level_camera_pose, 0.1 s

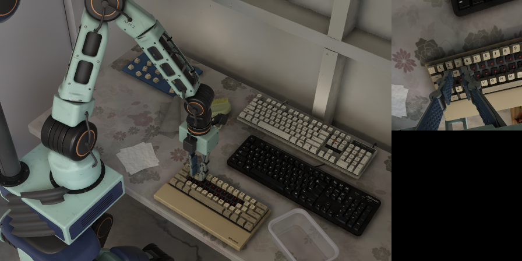R 11 1284 1105, -1 100 1, 80 1 -60, 20. Base. Camera 1332, 0 71 70, 100 0 0
R503821526499600501580501440020 B500500500

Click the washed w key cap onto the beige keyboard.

R503820527499600501580501440020
